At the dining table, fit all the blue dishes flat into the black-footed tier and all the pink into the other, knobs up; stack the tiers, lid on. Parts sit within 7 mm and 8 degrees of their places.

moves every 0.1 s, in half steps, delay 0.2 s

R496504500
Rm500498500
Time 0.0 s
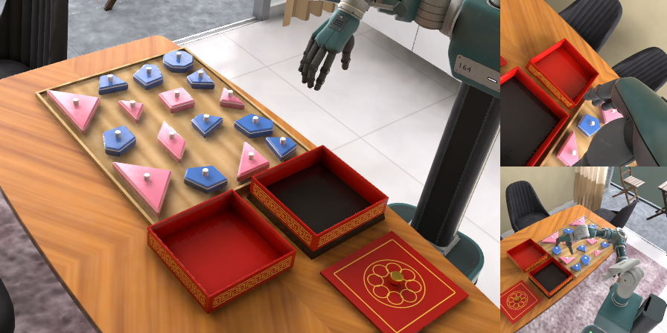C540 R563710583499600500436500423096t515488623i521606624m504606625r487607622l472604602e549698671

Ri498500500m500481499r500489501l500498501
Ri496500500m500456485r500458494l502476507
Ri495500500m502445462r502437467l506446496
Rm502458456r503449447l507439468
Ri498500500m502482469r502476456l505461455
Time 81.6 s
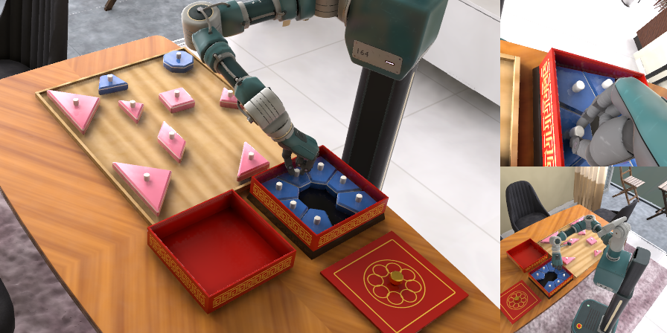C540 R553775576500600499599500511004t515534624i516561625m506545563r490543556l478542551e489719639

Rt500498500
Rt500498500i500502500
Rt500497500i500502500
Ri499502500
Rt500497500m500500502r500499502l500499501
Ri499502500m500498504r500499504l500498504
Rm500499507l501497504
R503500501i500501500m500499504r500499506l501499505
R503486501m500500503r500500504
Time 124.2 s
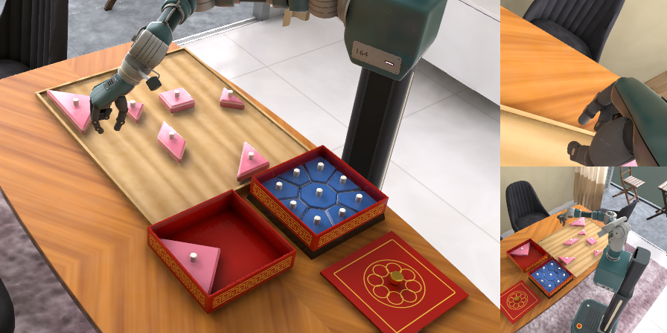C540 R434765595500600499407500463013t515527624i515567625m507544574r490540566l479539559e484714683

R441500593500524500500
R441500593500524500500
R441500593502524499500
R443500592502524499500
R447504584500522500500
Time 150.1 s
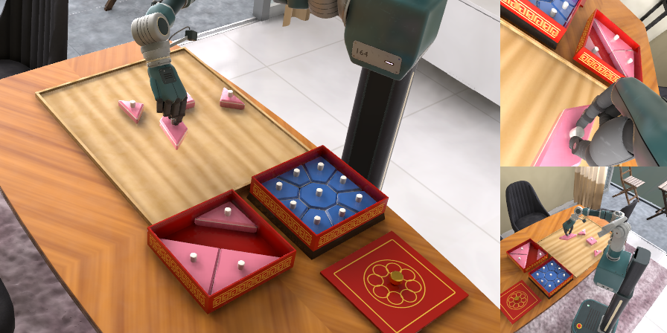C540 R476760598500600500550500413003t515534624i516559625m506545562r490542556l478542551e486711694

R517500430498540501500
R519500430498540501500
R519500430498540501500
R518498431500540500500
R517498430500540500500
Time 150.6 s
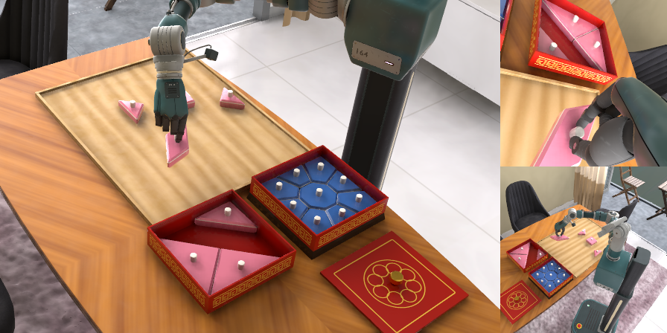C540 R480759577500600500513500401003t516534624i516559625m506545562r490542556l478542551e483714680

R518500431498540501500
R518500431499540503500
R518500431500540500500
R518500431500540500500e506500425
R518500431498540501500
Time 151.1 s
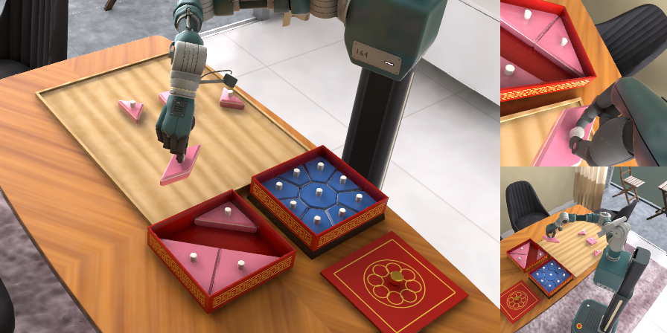C540 R483759561500600500480500402003t516534624i516559625m506545562r490542556l478542551e483717667

R518500431499540503500
R519502430501540502500
R519500430500538500500
R519502433500538500500
R516506440498536501500
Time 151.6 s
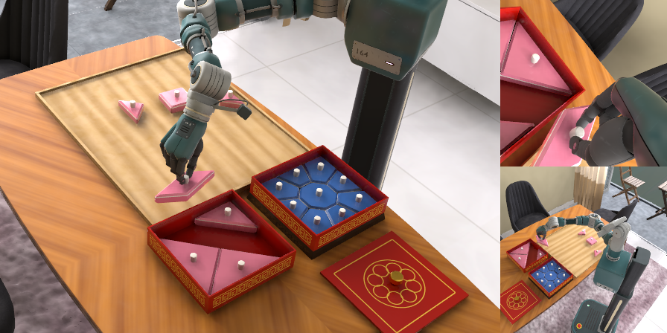C540 R488759540500600501444500417003t516534624i516559625m506545562r490542556l478542551e488718640

R515512450499530503500
R510520467499520503500
R505526482500512500500
R503520493
hold
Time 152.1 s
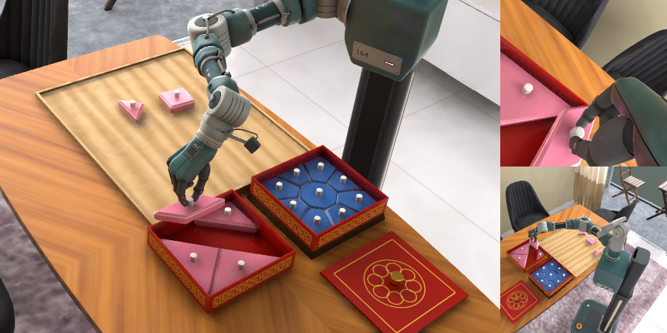C540 R490761527500600500425500434003t516534624i516559625m506545562r490542556l478542551e495719626

R503500501499500503500
hold
hold
R503502501500496500500
R503504501
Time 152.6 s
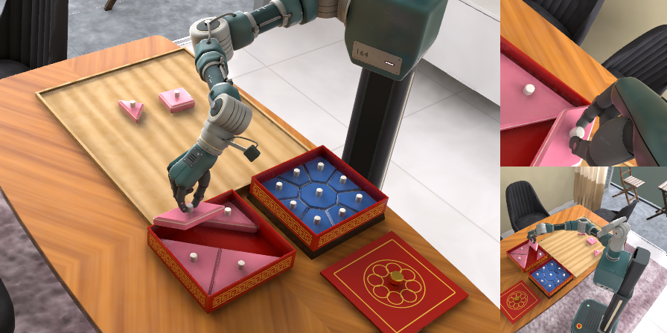C540 R490764526499600500423500436003t516534624i516559625m506545562r490542556l478542551e496721625

R504510502498496501500
R504518502498496501500e498500504
R502528503e498500504
R503536501
R503540501
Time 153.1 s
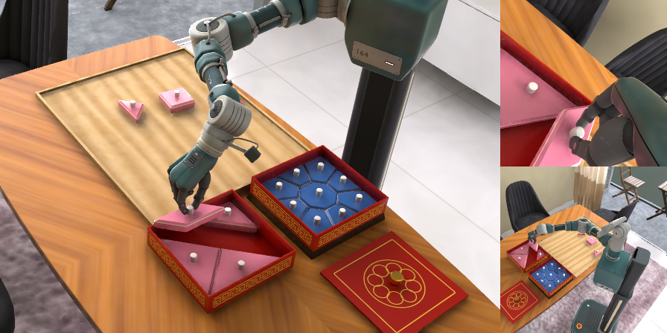C540 R491766526499600500426499433003t516534624i516559625m506545562r490542556l478542551e495721626

R502538499
R503532501
R503528501
R503518501
R501512502
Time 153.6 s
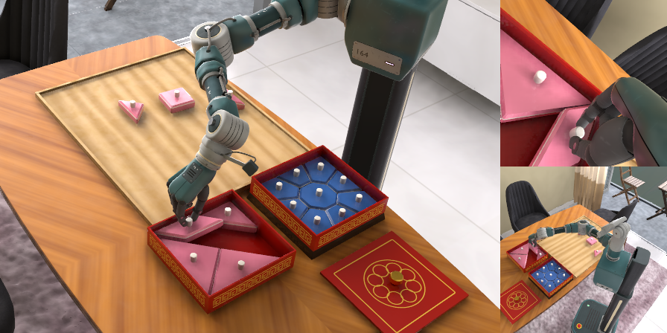C540 R491776526499600499426499433003t516534624i516559625m506545562r490542556l478542551e496726626

hold
R501504502
hold
hold
Rt500505499i501495499r500501500
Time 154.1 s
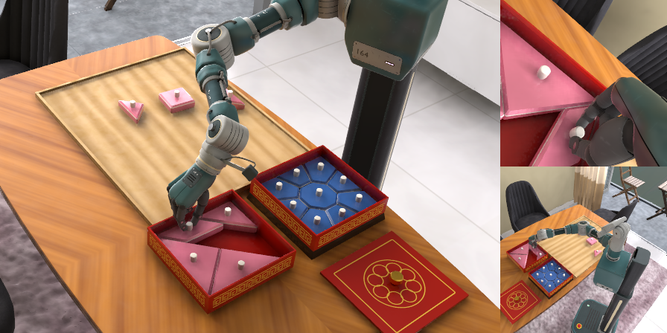C540 R490778526499600499426499433004t516533624i516559625m506545562r490543556l478542551e496727626

Rt500502500i500498500
Rt500499500i500501500r500499500
Rt500499500i500501500r500499500
Rt500498500i500502500
Rt500498500i499503500
Rt500497500
Rt500498500i499503500m500499503r500499502l500499502
Rm500499504r500499504l500499503
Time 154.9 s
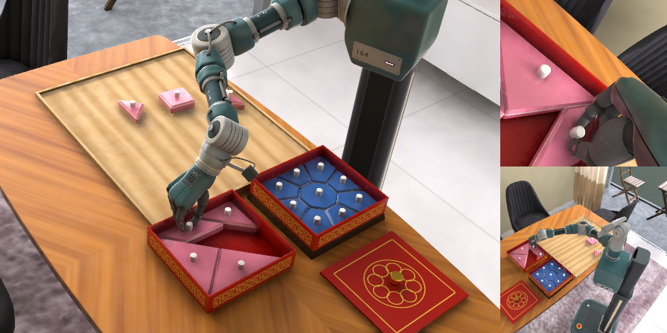C540 R490779526499600499426499433008t516531624i516562625m506545562r490542556l478542551e497727626

Rt500499500i500502500m500499508l501498506
R503498501m500501505r500500506l500499504
R503486501m500500503l500500502
R503470501t500498500i500501500m500500502r500500504l500500502
R502452503m500500502
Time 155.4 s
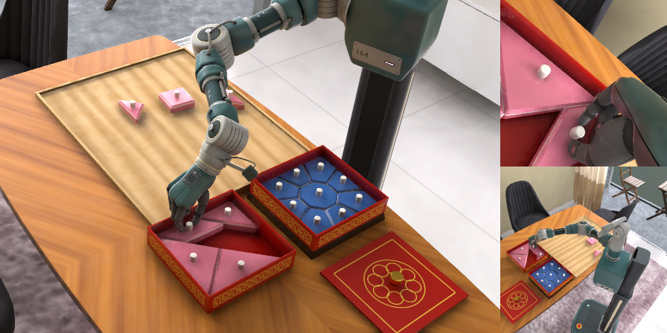C540 R491778526499600499426499433011t515529624i515565626m506544569r490540563l478540556e496726626

R501442509m500500502r500500502
R498448530m500500502l501500502
R494464554m500500502e470476546
R488482581m500500502
R487492599502502499500m500500502l500499501
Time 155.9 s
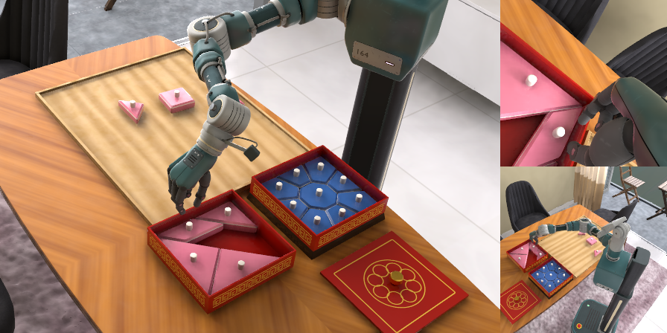C540 R490766531499600499426499433013t515527624i515567626m506544572r490541566l478540559e494722629

R487500606
R489500605
R487502606
R486502607e483478606
R486502607
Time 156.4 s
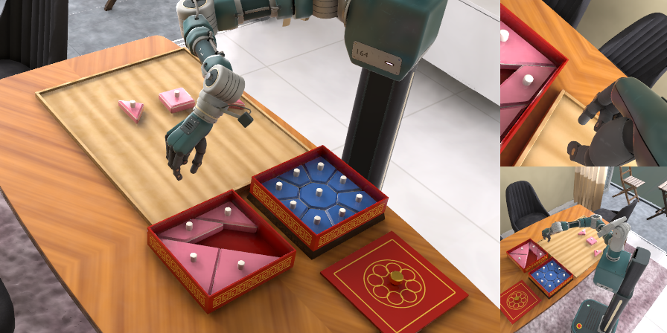C540 R486764559499600500425499434013t515527624i515567626m506543574r490540566l478539560e484720657

R487500606
R488502607
R487502606500502500500
R486500607
R487500606
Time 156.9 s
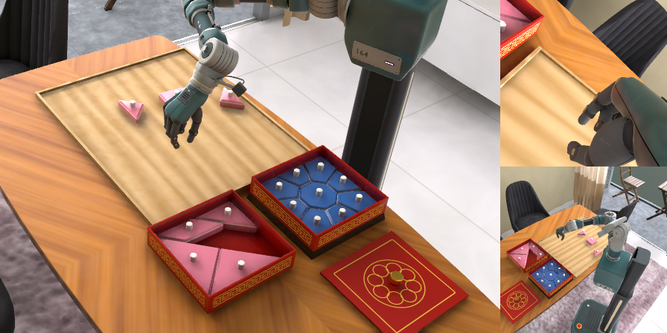C540 R482765588499600499425499434013t515527624i515567626m506543574r490540566l478539560e484714686

R487500606502500499500
R487502609
R487500609
R488500607
R487500606
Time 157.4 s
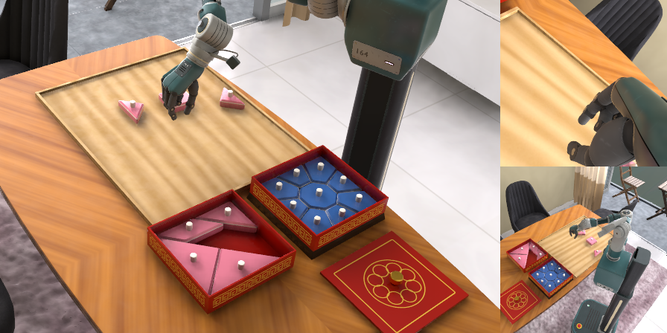C540 R478764616500600500425500434013t515527624i515567626m506543574r490540566l478539560e495702714

R486502607502502499500e578450581
R487502606e583454573
R488502603e583454563
R490510592
R490520573
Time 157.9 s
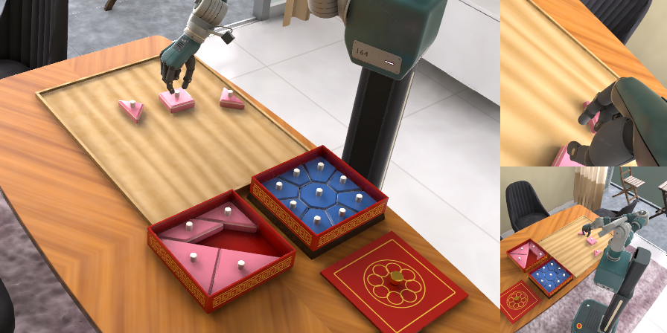C540 R475764641500600500424500435013t515527624i515567626m506543574r490540566l478539560e511691731

R495530544
R499530520
R499520506
hold
hold
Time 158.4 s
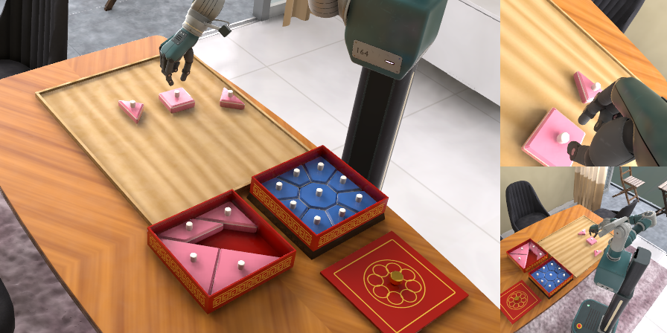C540 R473770655501600500424500435013t515527624i515567626m506543574r490540566l478539560e522685738

hold
hold
hold
R503504498
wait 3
R502510496
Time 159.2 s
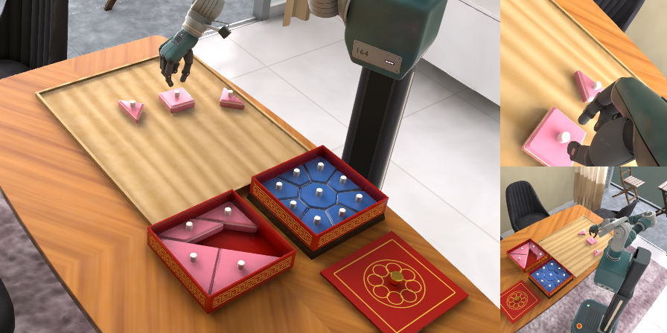C540 R473770655501600500424500435013t515527624i515567626m506543574r490540566l478539560e522685738

R502518496
R503526498501500502500
R503532498i500499500
R503532498t500504499i500495499m500500499r500500499l501500499
R502528499t500502500i500497500m500500501r500499500l501500500
R502522499t500501500
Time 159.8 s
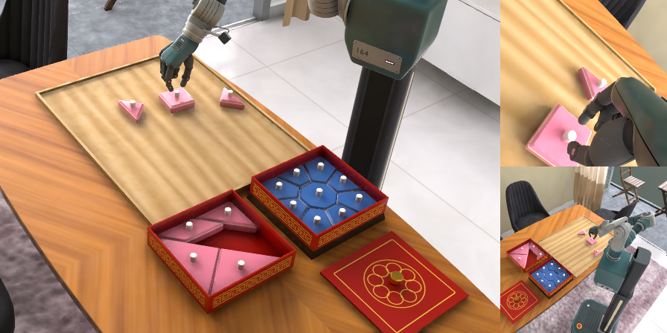C540 R473775654500600501424500435013t515527624i515566626m506543574r490540566l478539560e520688737

R502514499t500504499i500496499m500500499r500500499l500501499
Rt500502500i500499500m499500500r500501500l500501500
Rt500502500i500496499m500500499
R503502498t500503500i501495499m500500497r500500498l500500498
Rt500506499i501493498r500500497
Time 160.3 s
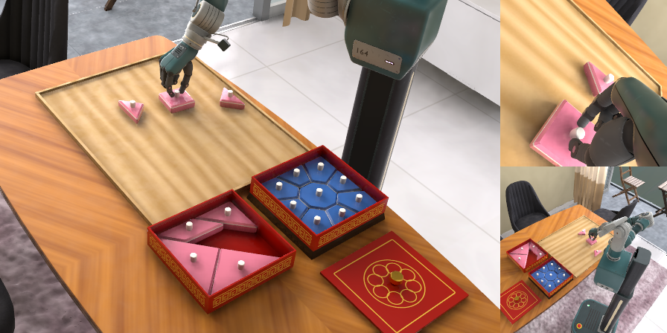C540 R473779654500600500424500435006t515531623i516561625m506543574r490540565l479539559e518690736

Rt500506498i501494498m500500497l501500497
R502504499t501506498i501494498m500500497r500500497l501501498
Rm500500497r500500497l501501498
Rm500500497l500500498
Rm500500497r500500497l500500498
Rm500500497l500500498
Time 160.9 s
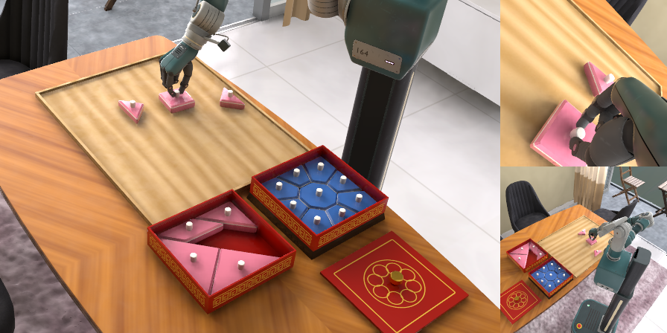C540 R473779654500600500424500435003t515533623i516558624m506544568r490540561l479540555e518690736

hold
R504502500m500500497r500501498l500501498
R504500500
R503494501
R503482501m500501499r500501499l500501499
R504468500
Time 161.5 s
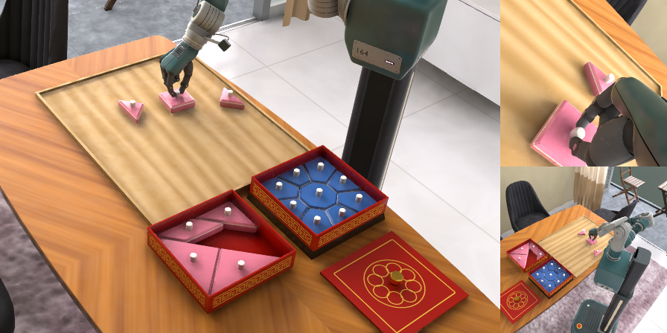C540 R474779654500600500424500435003t516533623i516558624m507544564r490541558l478541552e518690736

R506446494e523474509
R506430484500498500500r499501499e523472509
R516432461500492500500
R524446437499488498500
R531468411499484498500
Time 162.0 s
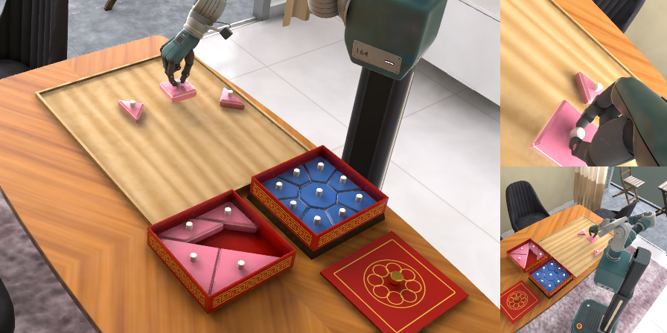C540 R474766652500600500425500434004t516533623i516558624m507545563r490542556l478542551e522685738

R535486396500482500500
R541498390500480500500
R541500390500480500500
R541502390498480501500
R539502391498480501500
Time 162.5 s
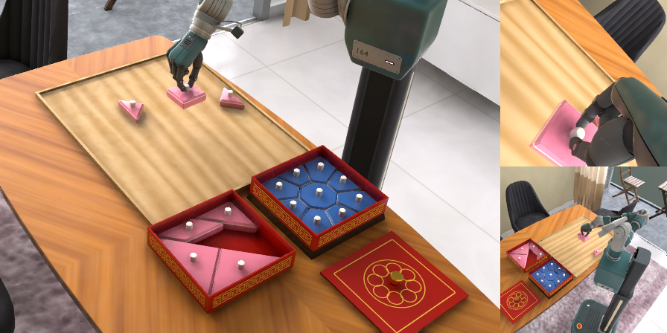C540 R483759628500600500436500423004t516533623i516558624m507545563r490543556l478542551e504693725

R539500391500480500500
R539500391500480500500
R540500393498480501500
R542500395498480501500
R542500395498480501500e471536392
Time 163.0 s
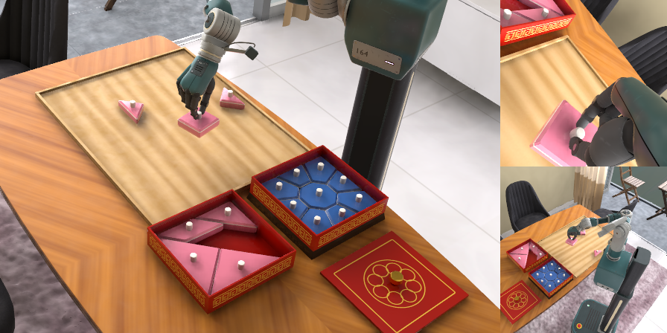C540 R492760602500600500450501414004t516533623i516558624m507545563r490543556l478542551e490707705

R540500393500478500500e479530390
R540500393500478500500e488528389
R542502395500480500500e496526391
R542500395498480501500e503520394
R540498396498480501500e510514394
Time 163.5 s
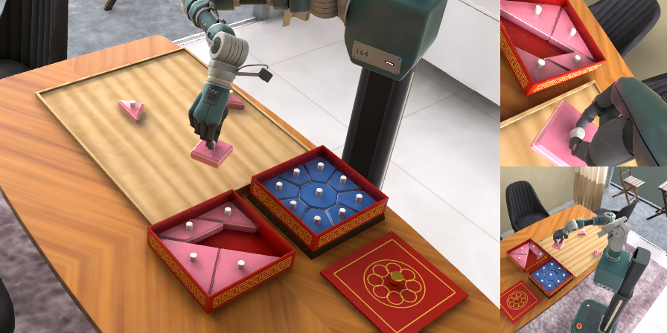C540 R502760571500600501469501405004t516533623i516558624m507545563r490543556l478542551e483719670

R540500396498480501500e517510397
R540500396498480501500e522504398
R540502396497480499500
R539502399497480499500
R536506408500482500500
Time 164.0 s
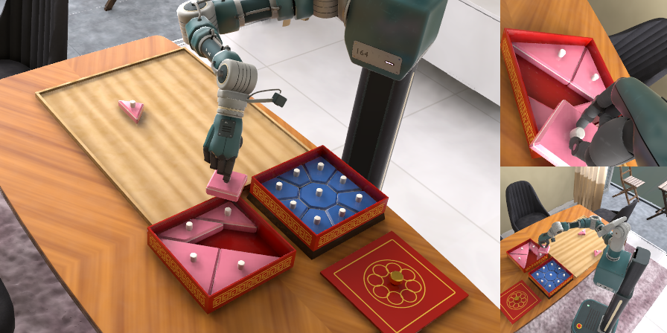C540 R511760546500600501485501401004t516533623i516558624m507545563r490543556l478542551e487722647

R531510423498486501500
R521520448498492501500
R511526476498496501500
R503520493
hold
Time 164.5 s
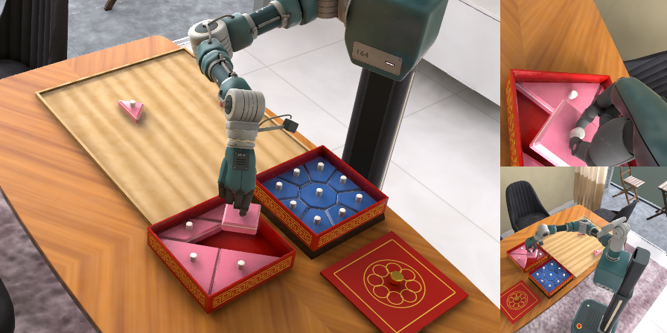C540 R519762524500600501500501400004t516533623i516558624m507545563r490543556l478542551e495724626

hold
hold
R503500501
hold
R504498502
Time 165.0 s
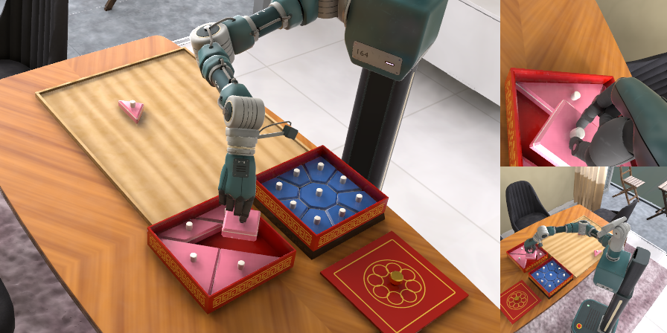C540 R519764523500600500500500400004t516533623i516558624m507545563r490543556l478542551e496725626

hold
hold
hold
R503502501
R504504502
